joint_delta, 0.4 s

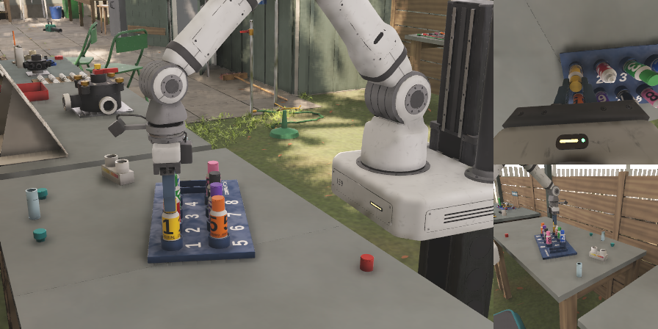R joints -9 34 99 0 48 25, 605 91 946, -1 0 -100, -26 -96 0, 23. Torso joints 515. Base. Camera 857 1158 1383, -34 -89 -32, -93 36 -1

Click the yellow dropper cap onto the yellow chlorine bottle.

R500518500500482500489 B500500500
